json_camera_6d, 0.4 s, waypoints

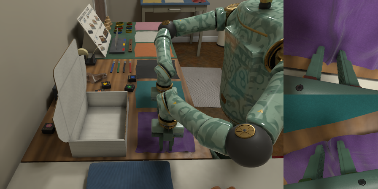R 95 78 1003, 0 82 57, 100 2 -3, 23. L 91 198 829, 1 83 56, 100 2 -3, 24. Base. Camera 648, 0 -82 -57
{"right": {"position": [0.095, 0.078, 1.003], "rotation": [0.038, -0.572, 0.819, 0.999, 0.020, -0.033], "gripper": 0.023}, "left": {"position": [0.091, 0.198, 0.829], "rotation": [0.036, -0.563, 0.826, 0.999, 0.015, -0.033], "gripper": 0.024}, "base": [0.000, 0.000, 0.000]}

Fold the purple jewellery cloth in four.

{"right": {"position": [0.095, 0.081, 1.006], "rotation": [0.031, -0.574, 0.818, 1.000, 0.021, -0.023], "gripper": 0.019}, "left": {"position": [0.091, 0.201, 0.831], "rotation": [0.035, -0.565, 0.824, 0.999, 0.012, -0.034], "gripper": 0.018}, "base": [0.000, 0.000, 0.000]}
